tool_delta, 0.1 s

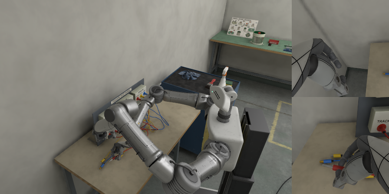R -196 1103 969, -39 80 -46, -70 7 71, 1, tips 18 39 122, 19 63 123, 7 48 68, -11 47 60. L -183 709 744, -1 98 18, 100 0 5, 10, tips 17 -32 122, 18 -70 124, 7 -47 80, -11 -43 71. Base. Camera 1171, 0 54 84, 100 -1 0

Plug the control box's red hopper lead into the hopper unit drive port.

R500511479492500517499t501512495i502489495r500500500 L500500500500500500499t500500500i500500500m500500500r500500501 B500500500
